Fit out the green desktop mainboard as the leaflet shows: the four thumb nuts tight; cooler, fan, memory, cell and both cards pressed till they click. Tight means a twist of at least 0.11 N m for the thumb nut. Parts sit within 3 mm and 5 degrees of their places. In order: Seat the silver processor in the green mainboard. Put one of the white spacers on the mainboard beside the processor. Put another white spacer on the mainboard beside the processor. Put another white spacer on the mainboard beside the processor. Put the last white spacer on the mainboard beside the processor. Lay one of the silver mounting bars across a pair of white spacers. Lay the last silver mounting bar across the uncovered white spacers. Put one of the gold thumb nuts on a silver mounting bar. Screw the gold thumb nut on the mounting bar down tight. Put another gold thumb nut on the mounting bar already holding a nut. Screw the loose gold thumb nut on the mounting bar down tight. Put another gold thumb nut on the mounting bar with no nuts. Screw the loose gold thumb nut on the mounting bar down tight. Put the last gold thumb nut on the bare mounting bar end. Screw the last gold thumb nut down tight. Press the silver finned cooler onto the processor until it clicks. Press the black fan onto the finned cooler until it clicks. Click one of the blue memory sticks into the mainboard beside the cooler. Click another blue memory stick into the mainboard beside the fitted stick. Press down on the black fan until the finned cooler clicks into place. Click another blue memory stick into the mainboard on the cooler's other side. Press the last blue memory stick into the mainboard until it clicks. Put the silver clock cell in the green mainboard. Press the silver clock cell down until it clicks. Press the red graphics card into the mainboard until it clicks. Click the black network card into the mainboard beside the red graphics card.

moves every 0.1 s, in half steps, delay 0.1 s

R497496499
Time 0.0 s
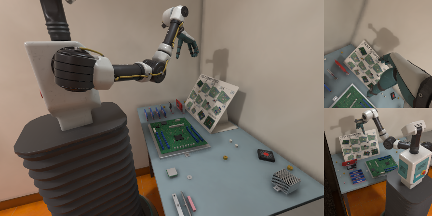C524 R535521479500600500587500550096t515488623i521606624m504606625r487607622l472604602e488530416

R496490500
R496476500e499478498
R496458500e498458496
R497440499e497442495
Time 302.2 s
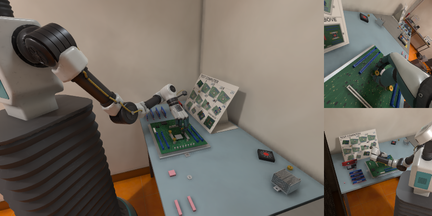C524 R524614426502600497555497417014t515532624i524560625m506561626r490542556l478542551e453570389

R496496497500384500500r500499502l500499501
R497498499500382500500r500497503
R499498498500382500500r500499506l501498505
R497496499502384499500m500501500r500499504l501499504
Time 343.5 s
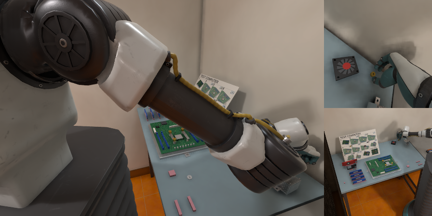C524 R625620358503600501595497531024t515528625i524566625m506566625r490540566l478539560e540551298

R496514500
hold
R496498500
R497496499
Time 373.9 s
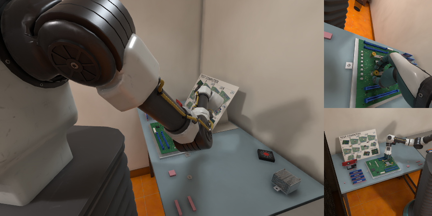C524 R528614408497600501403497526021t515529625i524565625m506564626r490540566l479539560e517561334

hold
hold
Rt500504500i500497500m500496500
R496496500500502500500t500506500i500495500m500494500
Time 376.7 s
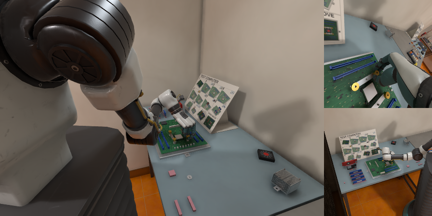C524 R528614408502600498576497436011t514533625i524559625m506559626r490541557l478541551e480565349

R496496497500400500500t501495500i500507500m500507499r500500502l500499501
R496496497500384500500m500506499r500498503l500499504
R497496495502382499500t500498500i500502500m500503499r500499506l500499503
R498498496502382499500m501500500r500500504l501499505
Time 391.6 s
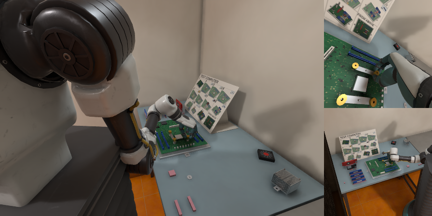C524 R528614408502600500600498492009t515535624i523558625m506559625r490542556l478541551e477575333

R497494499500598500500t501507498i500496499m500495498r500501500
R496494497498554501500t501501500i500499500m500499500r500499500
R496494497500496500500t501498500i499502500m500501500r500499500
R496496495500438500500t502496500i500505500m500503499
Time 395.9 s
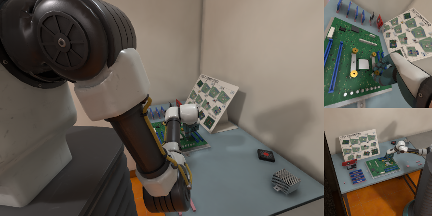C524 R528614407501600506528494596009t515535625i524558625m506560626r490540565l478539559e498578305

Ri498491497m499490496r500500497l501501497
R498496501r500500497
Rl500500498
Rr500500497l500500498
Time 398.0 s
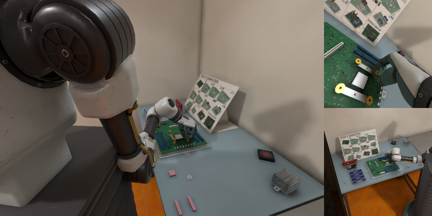C524 R528614408505600502598495521007t510536624i524555625m507561626r490542556l478542551e476578325

R498496496
hold
Rt513526489
Rt511522492i498492497m499488494
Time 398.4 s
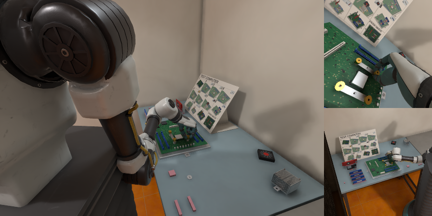C524 R527614408505600502596494527007t511536624i524556625m506561626r490542556l478542551e476578324

Rt504508498i499497499m500495498
Rt500499500i500501500m500501500
Rt500497500i500503500m500503500
Rt501496500i500505500m500505500
Rt503493500i500508500m500506500r500499504l500500502
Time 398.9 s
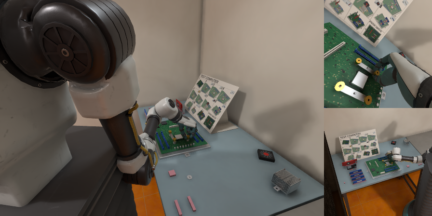C524 R528614408505600502596494527011t510534624i524558625m506562626r490542556l478542551e476578324

Rt504494500i499508500m500502500l501498505
Rt503497500i500504500r500497505l501497504
Rr500499505l500498504
Rr500500505l500500503
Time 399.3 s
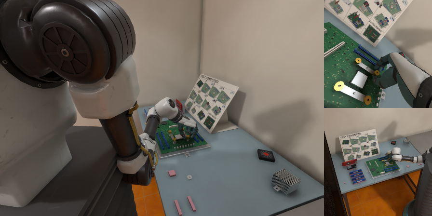C524 R528614407505600502596495527024t514528624i524566625m506566626r490541561l479540555e476578324

Rl500500503
Rr500500502
hold
Rt501500500l501500501
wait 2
R497490499
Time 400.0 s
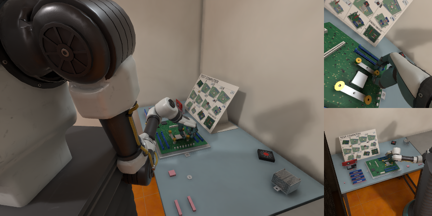C524 R528614408505600502596495527023t515528624i524566625m506566626r490540566l479539559e476578324

R499478498
R499464498t500489500i500511500m501511499
R500454500t500477500i500523500m501523499
R498458501t500478500i500522500m500522500
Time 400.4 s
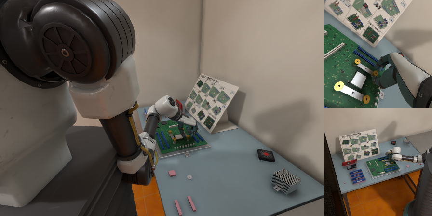C524 R528611407505600502596495527028t515526624i524568625m506568626r490540566l479539560e476578324

R498472501
hold
hold
R497498499
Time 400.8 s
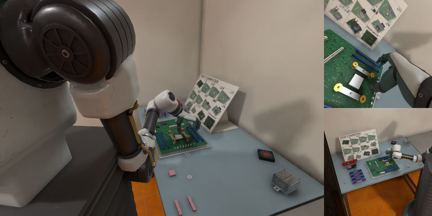C524 R528606408505600502596495527071t515504624i524590625m506590626r490540566l479539560e476578326

hold
B494497495
B484492486
B472487475
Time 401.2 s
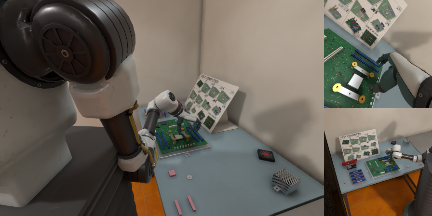C524 R529606406505600502596495526072t515503624i524590625m506590626r490540566l479539560e477578325

B464483467
B459482464
B460482465
B467485471
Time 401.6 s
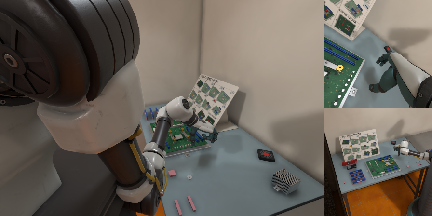C524 R542606379505600502598495517072t515503624i524590625m506590626r490540566l479539560e482578306

B478489479
B490495491
hold
hold
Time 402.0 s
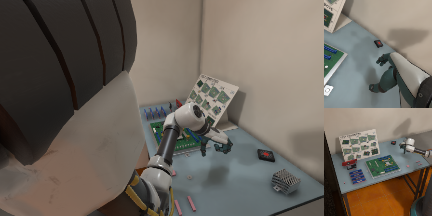C524 R547605365505600502599495512072t515503624i524590625m506590626r490540566l479539560e484578293

hold
hold
hold
hold
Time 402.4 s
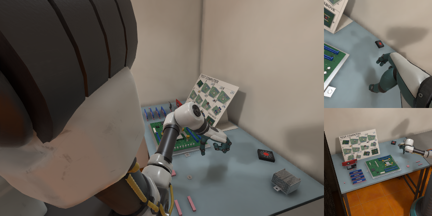C524 R548606367505600502599495512072t515503624i524590625m506590626r490540566l479539560e485578293

hold
hold
R520496490500498500500
R545494478500494500500
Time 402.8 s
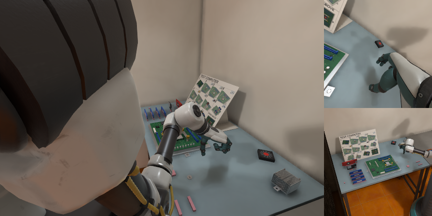C524 R548606366505600502599495512072t515503624i524590625m506590626r490540566l479539560e485578293

R573492463498490501500
R588490456499488503500
R598488451499488503500
R601488452499488503500
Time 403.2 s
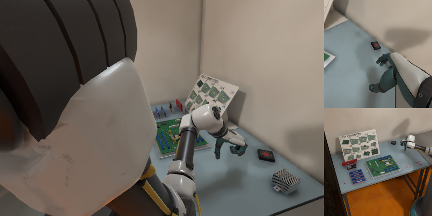C524 R562605359504600501598496519072t515503624i524590625m506590626r490540566l479539560e497578286

R603488451499486503500
R605488450499486503500
R604490448498486501500
R605488450498488501500
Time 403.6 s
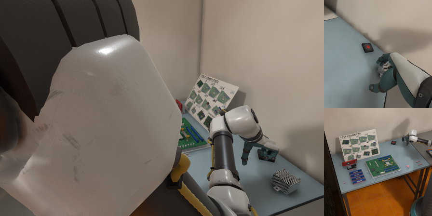C524 R583604349501600501596498528072t515503624i524590625m506590626r490540566l479539560e518572273

R595490452499488503500
R583494460501490502500
R555508471500492500500
R532518484
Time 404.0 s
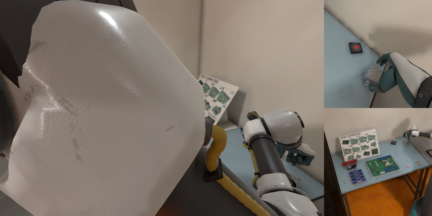C524 R601603341500600500594500535072t515503624i524590625m506590626r490540566l479539560e534561263

R511516495500498500500
hold
hold
R497496499
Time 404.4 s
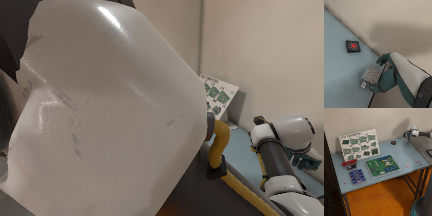C524 R604606339500600500593500536072t515503624i524590625m506590626r490540566l479539560e536560262

hold
hold
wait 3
R498516501500502500500
R500536500500506500500
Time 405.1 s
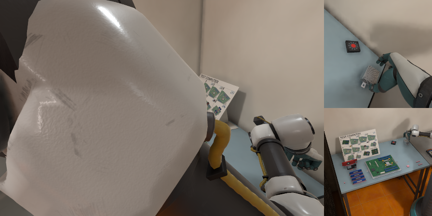C524 R604606339500600500593500536072t515503624i524590625m506590626r490540566l479539560e536560262

R499546498
R499540498
R497532499
R497522499
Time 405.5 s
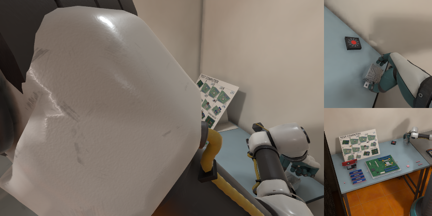C524 R604614339500600500594500534072t515503624i524590625m506590626r490540566l479539560e532563265

R498510501
hold
R498496501
Rt500505500i500493500m500495500
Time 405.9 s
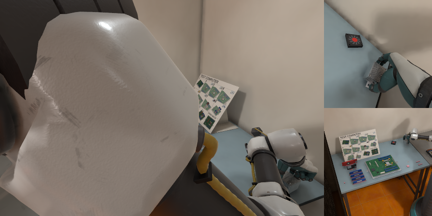C524 R604617339500600500594500534072t515503624i524590625m506590626r490540566l479539560e531564266

hold
Rt500505500i500494500m500495500
Rt500505500i500494500m500495500
Ri500494500m500495500
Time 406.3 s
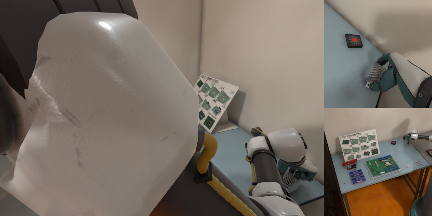C524 R604617339500600500594500534062t515508624i524583625m506585626r490540566l479539560e531564266

Rt500504500i499500500m500495500
Rt500504500m500495500
Rt500501500i500499500m500499500
Rt501517498i500490499m500492498r500500499l500500499
Rt502534492i499481497m500483495r500500497l500500497
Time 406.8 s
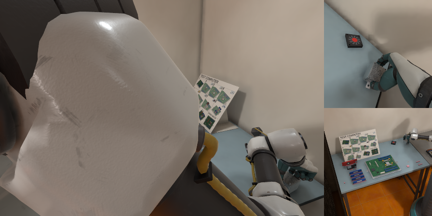C524 R604617339500600500594500534054t515512624i524581625m506581626r490540566l479539560e531564266

Rt504546485i498476495m500477492
Rr500500497l501500497
Rt504546484i497475495m499475492r500500497
Rl501501498
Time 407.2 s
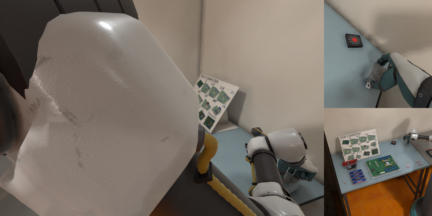C524 R604617339500600500594500534050t515515624i524579625m507579625r490540563l479539556e531564266

Rr500500497l500500498
hold
R497488499t505546483i498475494r500501497l500500498
R497472499
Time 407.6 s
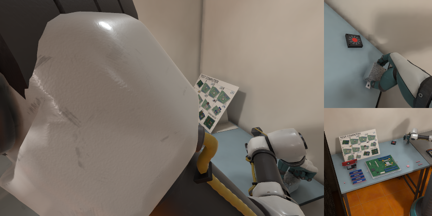C524 R604617339500600500594500534050t515514624i523579625m506579625r490540559l479540554e531564266

R498446501
R500422500r499501498l500501499
R498408501
R497410499
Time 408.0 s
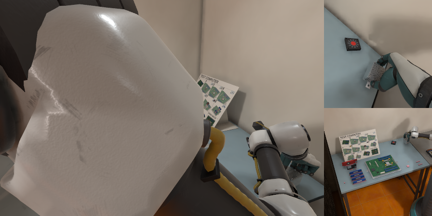C524 R604609339500600500594500534049t515514624i523579625m506579625r490541557l479540552e534561264

R497430499r500502499l500501499
R497464499
hold
hold
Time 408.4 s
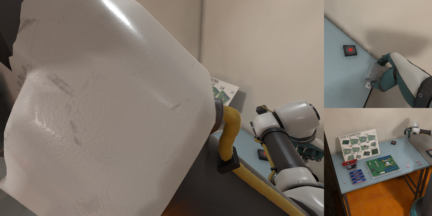C524 R604596339500600500594500534049t515515624i523579625m506579625r490543556l478542551e539556260

R498494501
B500501501
B503506508
B509516523
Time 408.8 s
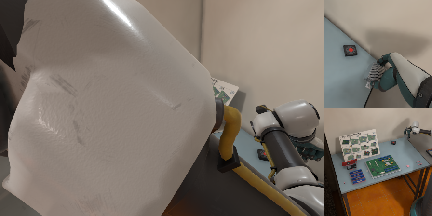C524 R604596340500600500594500534049t515515624i523579625m506579625r490543556l478542551e539556261

B516528539
B521539553
B524548565
B526553572
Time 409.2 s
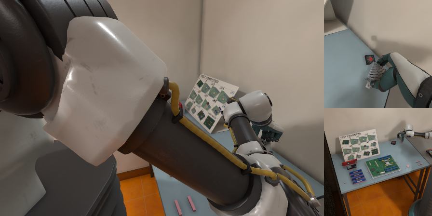C524 R586596369500600500589500545049t515515624i523579625m506579625r490543556l478542551e532556279

B527555574
B526553572
B524547565
B520539554
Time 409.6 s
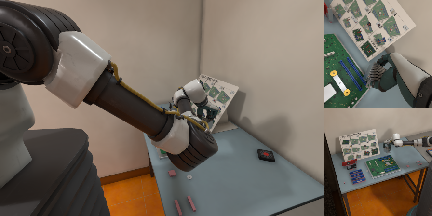C524 R545596415500600500578500563049t515515624i523579625m506579625r490543556l478542551e512556315

B515529541
B508516523
hold
hold
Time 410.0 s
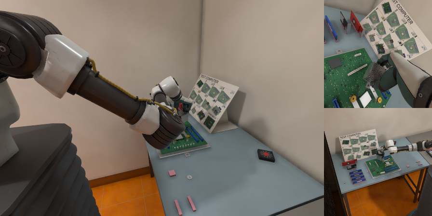C524 R522596433500600500571500570049t515514624i523579625m506579625r490543556l478542551e498555334

hold
hold
hold
hold
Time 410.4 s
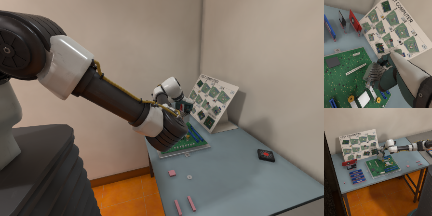C524 R524597432499600500572500570049t515514624i523579625m506579625r490543556l478542551e498556334

hold
hold
hold
hold
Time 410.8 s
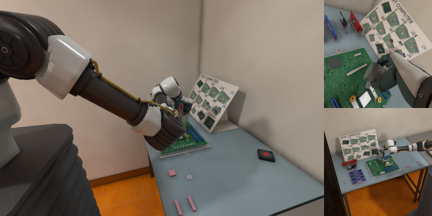C524 R523596433500600500572500570049t515514624i523579625m506579625r490543556l478542551e497556334

hold
R490496480500514500500
R483498459500530500500
R475502439500544500500
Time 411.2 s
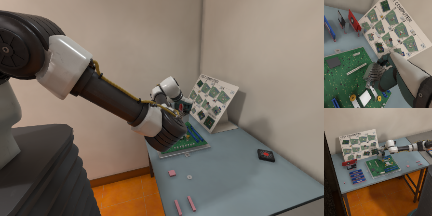C524 R523596431500600500575500566049t515514624i523579625m506579625r490543556l478542551e497556334

R474502432500548500500
R473508431499550498500
R477512438499548498500
R483520459500538500500
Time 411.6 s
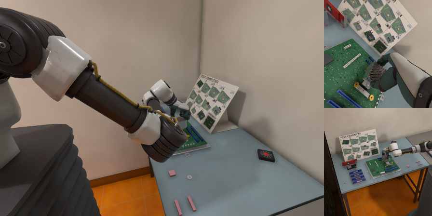C524 R518598418500600500592500539049t515514624i523579625m506579625r490543556l478542551e496559327

R490524483498524501500
R496520495498512501500
R497506499
hold
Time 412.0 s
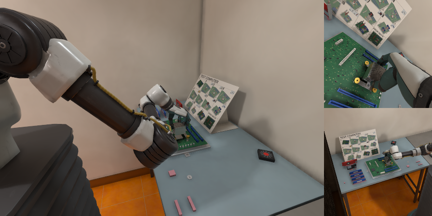C524 R517603414500600500597500524049t515514624i523579625m506579625r490543556l478542551e491564327

hold
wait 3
R497498499
R497502499
R499506498500502500500
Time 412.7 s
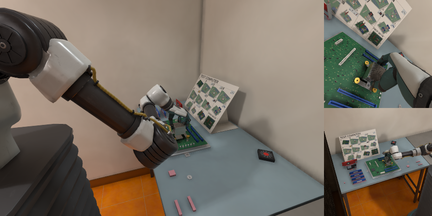C524 R517603414500600500597500524049t515514624i523579625m506579625r490543556l478542551e491564327

R500506500t503546484m499476493
R500506500
R497506499
R497506499
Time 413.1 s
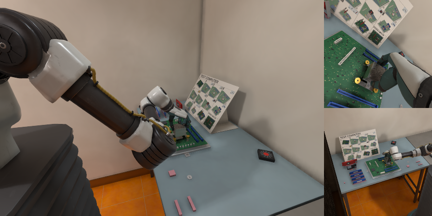C524 R517605414500600500597500523049t515514624i523579625m505579626r490543556l478542551e490564327

R497506499
R497506499
R497506499
R499506498
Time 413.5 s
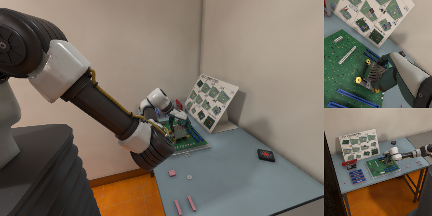C524 R517607414500600500597500523049t515514624i523579625m505579626r490543556l478542551e489565327

R500506500
R497504499
R497494499
hold
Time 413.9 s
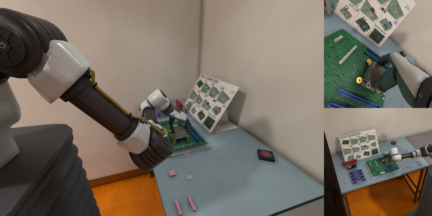C524 R517608414500600500597500524049t515514624i523579625m505579626r490543556l478542551e488566327

hold
hold
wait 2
R496500497
R496504497
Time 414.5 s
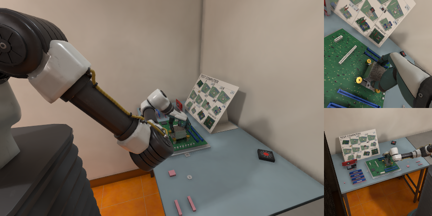C524 R517608414500600500597500523050t515514624i523579625m505579626r490543556l478542551e488566327

R496508497
R496512497
R496514497
R496518497
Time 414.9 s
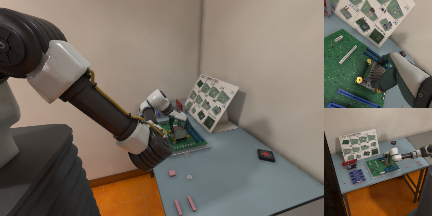C524 R517608414500600501597499524049t515515624i523579625m505579626r490543556l478542551e487566327

R496522497498502501500
R496526497
Rt505546483m500476492
hold
